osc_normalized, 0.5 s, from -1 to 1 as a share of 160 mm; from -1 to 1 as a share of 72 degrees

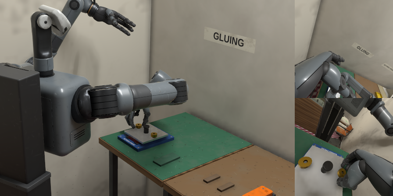R 536 -88 54, 0 0 -100, -75 66 0, 34, tips 17 21 124, 26 72 125, 6 72 125, -13 40 66. L 580 21 476, -21 -90 -39, -95 10 29, 96, tips 17 13 122, 29 -106 123, 6 -107 125, -18 -107 121. Camera -1000 -973 866, 82 45 -36, 49 -87 3

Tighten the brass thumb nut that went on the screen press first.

[-0.004, -0.003, 0.004, 0.007, 0.000, 0.062, 0.29, 0.000, 0.000, 0.000, 0.000, 0.000, 0.000, 0.000, 0.000, 0.000, 0.000, 0.000, 0.000, 0.000, 0.001, 0.000, 0.000, 0.000, 0.000, -1.00, 0.000, 0.000, 0.000, 0.000, 0.000, 0.000, 0.000, 0.000, 0.000, 0.000, 0.000, 0.000]
